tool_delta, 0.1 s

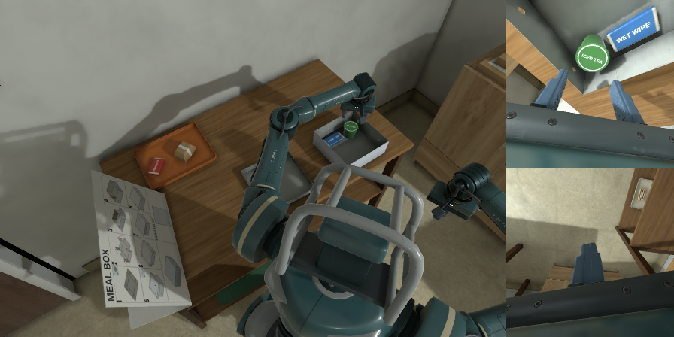R 476 937 424, 0 100 1, -78 0 62, 0. L 305 967 853, 6 97 25, -97 0 23, 61. Base. Camera 1075, -6 83 55, 100 8 0

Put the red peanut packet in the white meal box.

R500500500 L510525496499501487504 B500500500
